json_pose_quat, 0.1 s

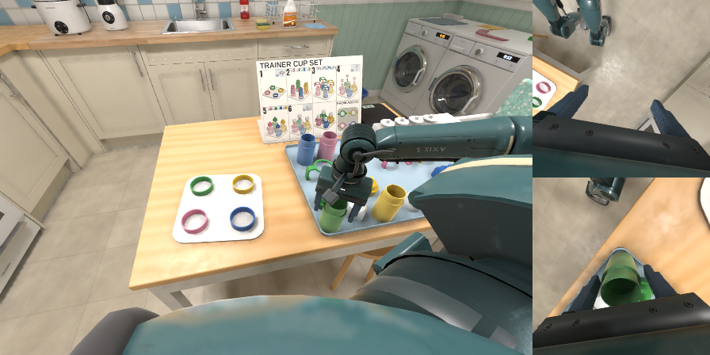R 287 -364 72, -1 1 -100, 83 56 -1, 76. L 262 360 372, 0 0 -100, 0 100 0, 110. Base. Head -32 45. Camera 98 -43 525, 60 -37 -71, -53 -85 0
{"right": {"position": [0.287, -0.364, 0.072], "rotation": [0.008, -0.470, -0.882, 0.000], "gripper": 0.076}, "left": {"position": [0.262, 0.360, 0.372], "rotation": [0.000, 0.000, 1.000, 0.000], "gripper": 0.110}, "base": [0.000, 0.000, 0.000], "head": [-0.554, 0.787]}

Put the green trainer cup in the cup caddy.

{"right": {"position": [0.288, -0.364, 0.070], "rotation": [0.007, -0.471, -0.882, 0.000]}, "left": {"position": [0.262, 0.361, 0.372]}}
